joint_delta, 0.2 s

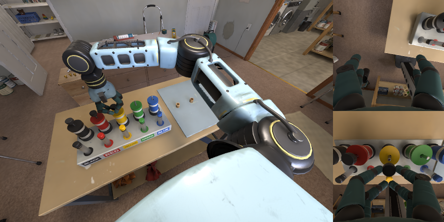R joints 100 18 -93 84 99 -92 165, 490 -32 221, 0 -1 -100, -17 -99 1, 22, tips 18 -18 131, 19 21 131, -19 8 128, -19 -9 128. L joints -15 130 20 98 -52 85 -71, 442 362 323, 0 0 -100, 0 -100 0, 112, tips 19 66 131, 19 -66 131, -19 -66 131, -19 66 131. Torso joints 717. Base. Head -35 52. Camera 115 -42 590, 50 -36 -79, -58 -81 0

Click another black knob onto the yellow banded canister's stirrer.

R500504500505500500501484t500508498i500487496m500500500r500500500 B500500500
